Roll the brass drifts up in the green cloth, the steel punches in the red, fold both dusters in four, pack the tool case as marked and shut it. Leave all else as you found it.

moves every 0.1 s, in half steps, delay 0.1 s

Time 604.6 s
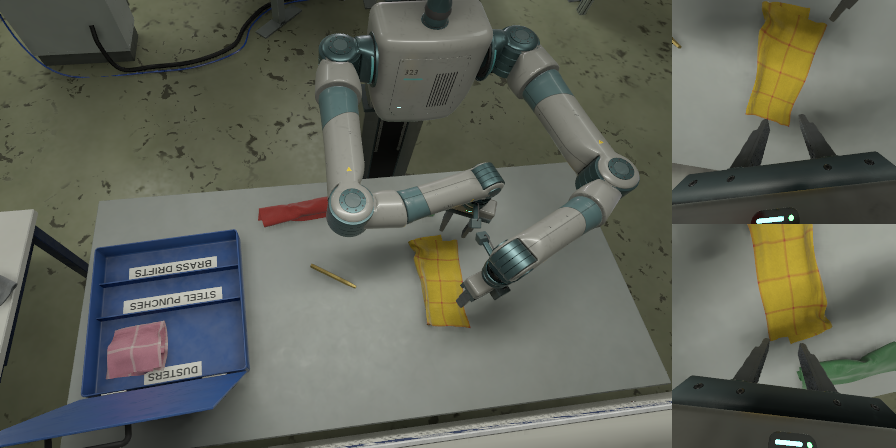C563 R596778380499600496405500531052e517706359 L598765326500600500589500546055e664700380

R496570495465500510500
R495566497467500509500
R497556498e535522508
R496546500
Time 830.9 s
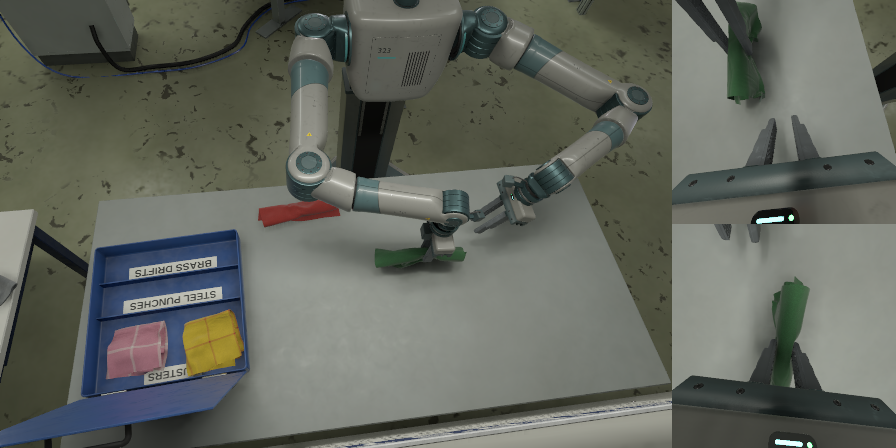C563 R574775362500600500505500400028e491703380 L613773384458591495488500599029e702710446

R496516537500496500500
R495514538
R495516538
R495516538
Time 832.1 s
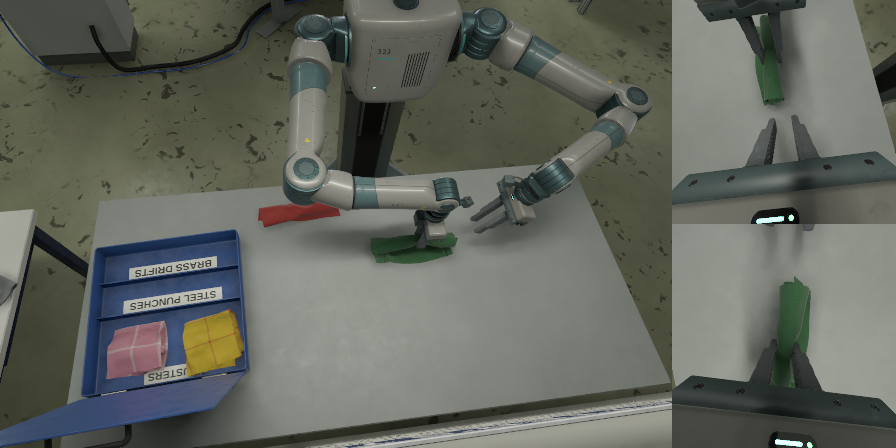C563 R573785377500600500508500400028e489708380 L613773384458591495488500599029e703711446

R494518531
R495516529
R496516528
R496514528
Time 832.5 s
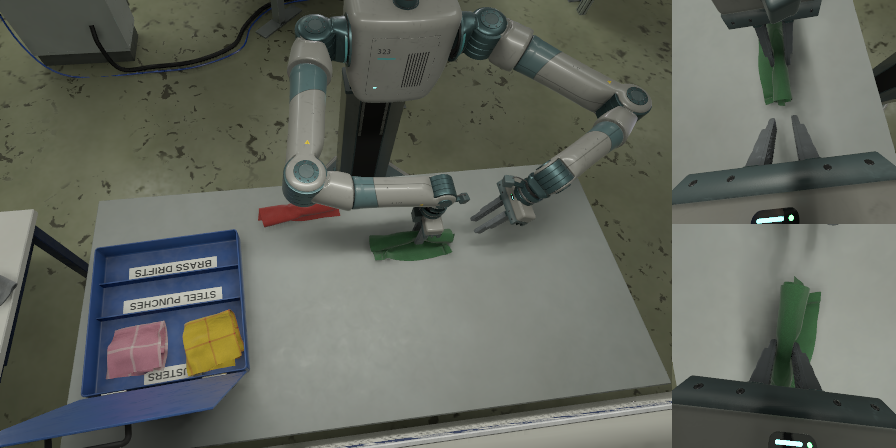C563 R573789382500600500509500400028e488711380 L613773384458591495488500599029e703711446

R496514528
R496514528
R495514525
R495514525
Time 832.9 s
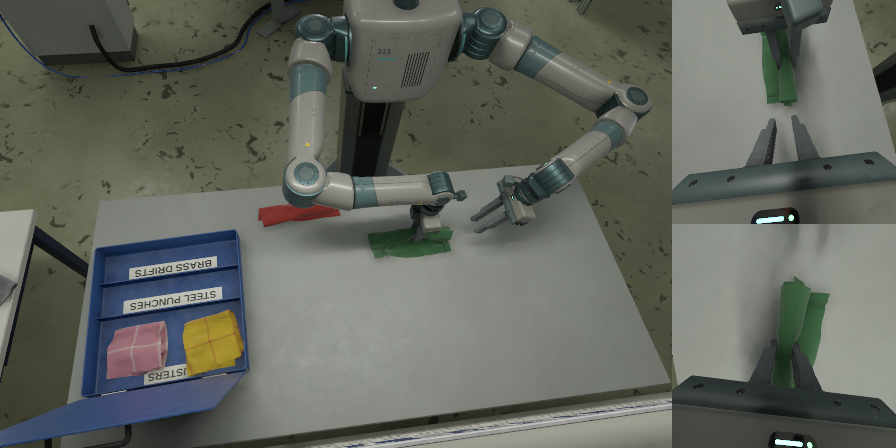C563 R572791385500600500509500400028e488713380 L613773384458591495488500599029e703711446

R495512520
R496508516
R497506510
hold
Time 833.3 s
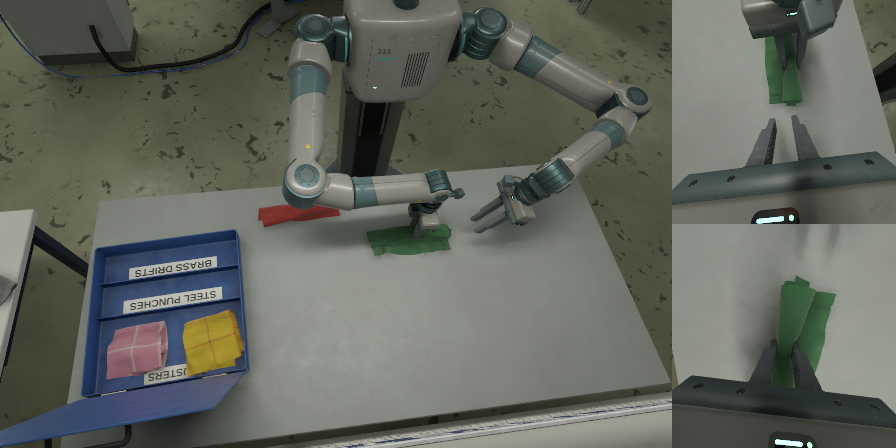C563 R572794388500600500509500400028e488714381 L613773384458591495488500599029e703711446

R497500505
hold
hold
hold
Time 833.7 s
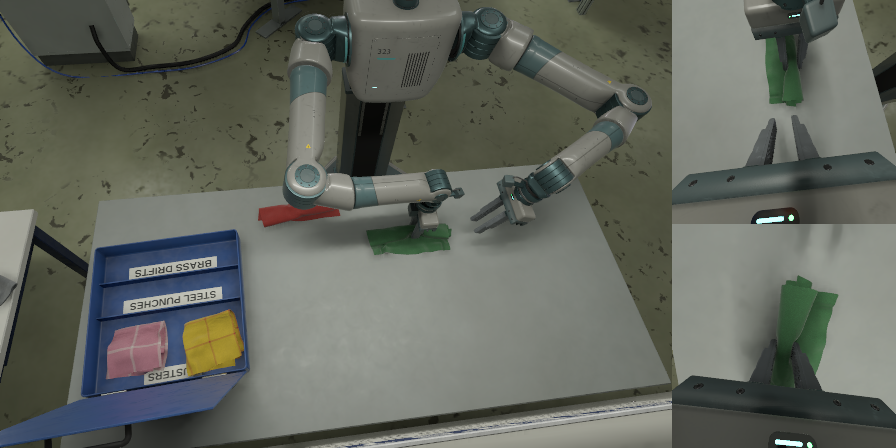C563 R572794388500600500509500400028e488714381 L613773384458591495488500599029e703711446

R499496502
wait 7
R496496503500500500510
R496498503
R496498503500500500507
hold
R499498502
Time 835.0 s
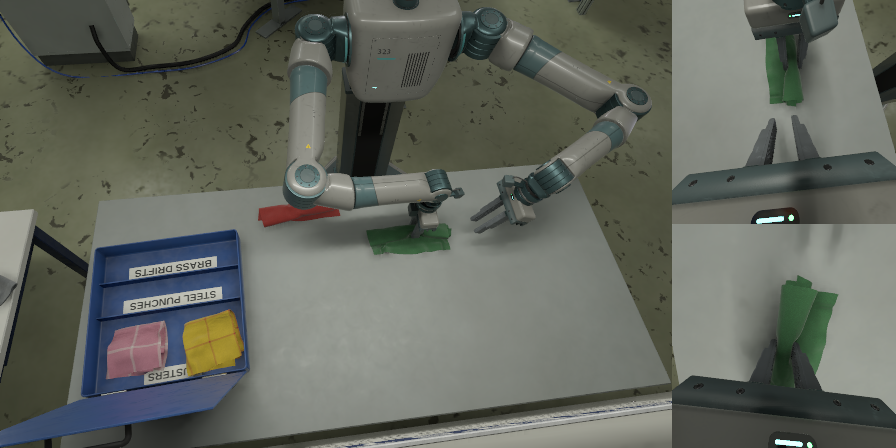C563 R572794388500600500509500400032e488714381 L613773384458591495488500599029e703711446

hold
R499498502500500500503
R499500502 L497498501500502500500
R498502503498500499507 L494498499501504498500
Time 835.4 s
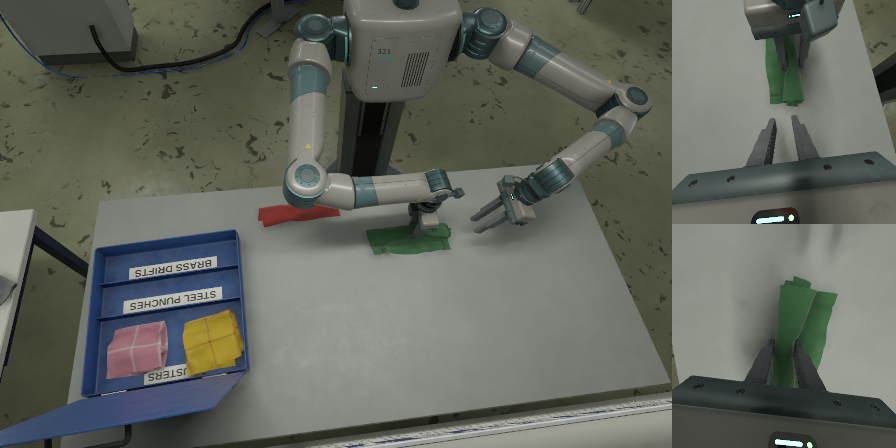C563 R572794388500600500509500400038e489714381 L613773384458591495488500599029e702711446

R498496503 L492498498502510497500
R495488504 L489500496502518492500
R496474503 L487502495502528488500
R496464503500498500500 L486504492503536486500
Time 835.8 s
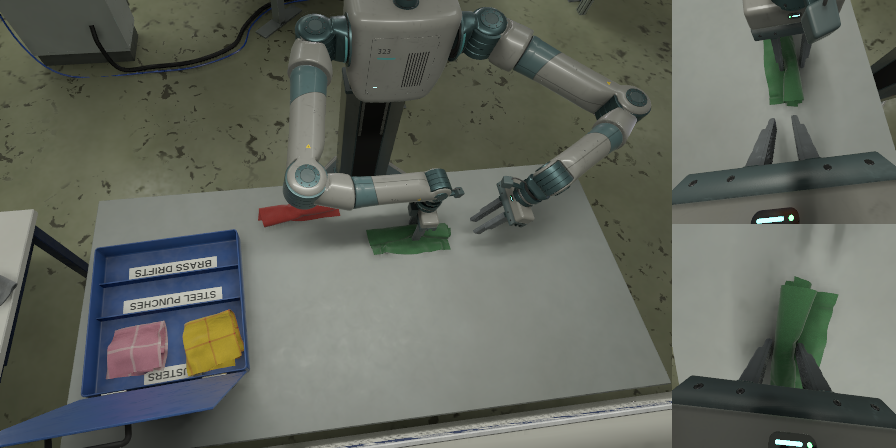C563 R572793389500600500509500400045e488714381 L612773383460592498493500600029e700711442

R497456501 L484506491503542483500
R495452502500496500500 L486508492504546481500
R494452499500494500500 L485508494504546481500
R489458496501490498500 L485508494503546483500
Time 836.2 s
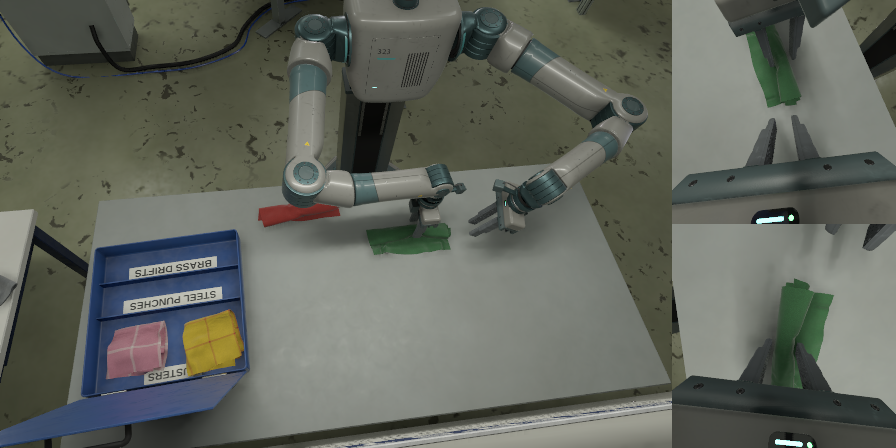C563 R572787389500600500510500401045e488710380 L610774382468595507515498599029e693710433

R483466493503482499500 L482506495501548487500
R476476489504472497497 L481506494498548492500
R471484486505464498500 L478506495496550495500e462498461
R468490484506458497500 L477506496497550498500e463500463
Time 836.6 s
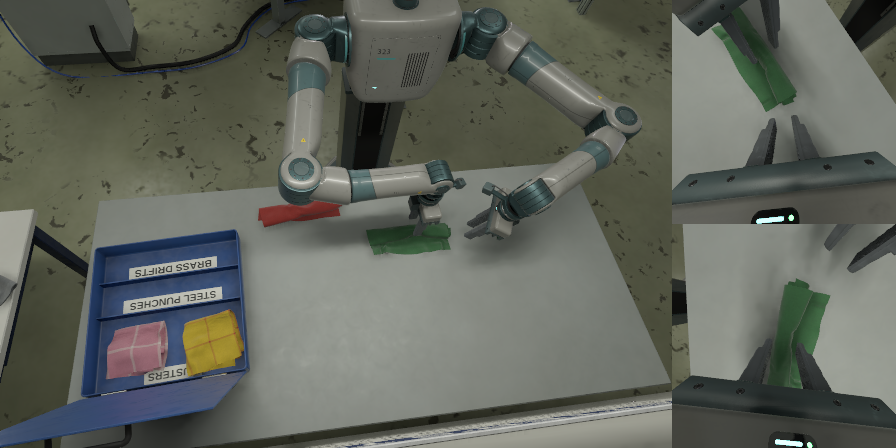C563 R569782387500600501520501402042e484707380 L608776380477596514539495592029e687710426

R465494480508456498500 L475506495496550500500e461496462
R463496480508456498496 L474506497496550500500e462502465
R463496480508456498500 L474506497496550500500
R462496479506456497500 L475506495496550500500
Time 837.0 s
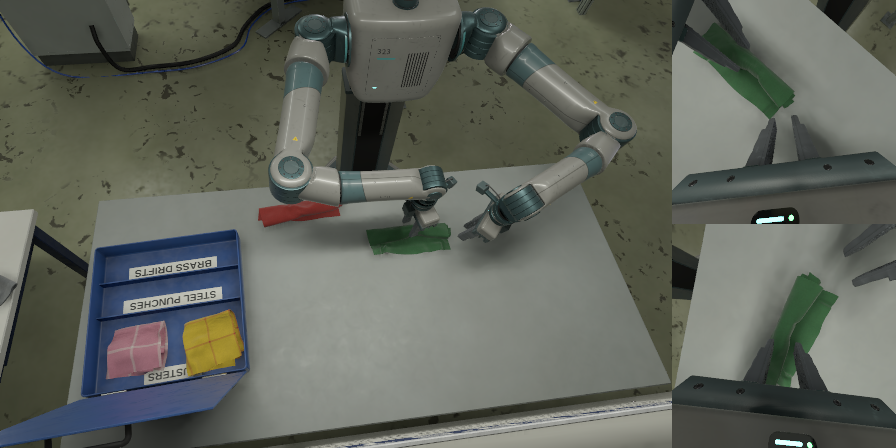C563 R565782384501600505542504409038e479707381 L604777380482597518562497579029e682710421

R463496480506454497500 L475506495496550500500
R462496479505454498496 L475506495496548500497
R462496479505454498500 L475506495496548500500
R462496479505456498500 L477506496496550500500
